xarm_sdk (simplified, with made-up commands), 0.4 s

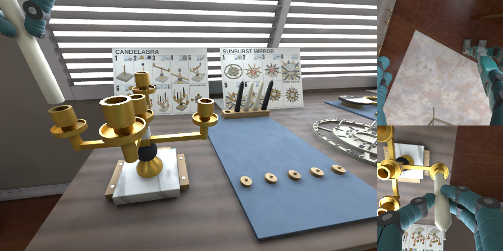R 480 6 301, 1 3 -100, 30 95 3, 6, tips 0 -13 145, 12 9 146, -12 11 147. L 221 468 396, 0 0 -100, 0 -100 0, 126, tips 0 75 145, 12 -74 147, -12 -74 147. Base. Head -34 30. Camera 182 -50 276, 72 -48 -50, -56 -83 0
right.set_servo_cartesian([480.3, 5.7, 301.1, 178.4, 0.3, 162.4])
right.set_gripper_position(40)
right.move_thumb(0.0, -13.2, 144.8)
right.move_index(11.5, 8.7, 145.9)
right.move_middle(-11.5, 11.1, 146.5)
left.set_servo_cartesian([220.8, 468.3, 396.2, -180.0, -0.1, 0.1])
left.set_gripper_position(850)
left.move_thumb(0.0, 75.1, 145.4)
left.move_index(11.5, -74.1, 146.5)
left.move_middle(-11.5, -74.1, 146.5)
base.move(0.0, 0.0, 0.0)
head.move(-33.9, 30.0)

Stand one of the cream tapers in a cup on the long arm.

right.set_servo_cartesian([479.6, 6.0, 286.9, 178.4, 0.2, 162.5])
right.set_gripper_position(0)
right.move_thumb(0.0, 1.6, 137.9)
right.move_index(11.5, -0.2, 141.9)
right.move_middle(-11.5, -2.1, 140.7)
left.set_servo_cartesian([220.8, 468.2, 396.3, -180.0, -0.1, 0.1])
base.move(0.1, 0.1, 0.0)
